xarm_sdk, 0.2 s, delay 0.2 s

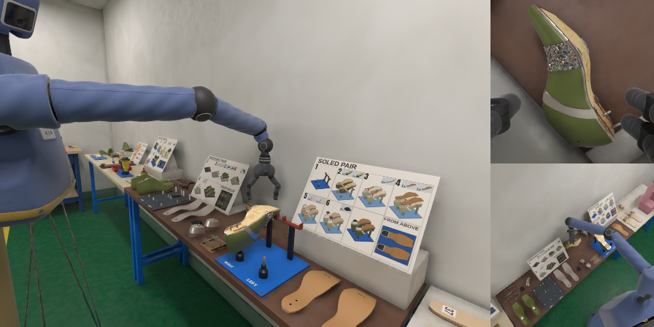R 996 73 133, -2 -1 -100, -92 39 1, 109, tips 0 -66 176, 15 65 178, -15 65 178. Base. Camera 463 -1005 537, 36 91 -19, 93 -37 3
arm.set_servo_cartesian([995.6, 72.6, 132.9, 179.2, -0.7, -112.7])
arm.set_gripper_position(609)
arm.move_thumb(0.0, -66.5, 176.1)
arm.move_index(15.2, 65.0, 177.9)
arm.move_middle(-15.2, 65.3, 177.6)
base.move(0.0, 0.0, 0.0)

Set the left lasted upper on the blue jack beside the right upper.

arm.set_servo_cartesian([1002.5, 74.5, 104.9, 179.3, -0.6, -112.6])
arm.set_gripper_position(531)
arm.move_thumb(0.0, -59.5, 176.1)
arm.move_index(15.2, 57.9, 177.8)
arm.move_middle(-15.2, 57.7, 177.5)
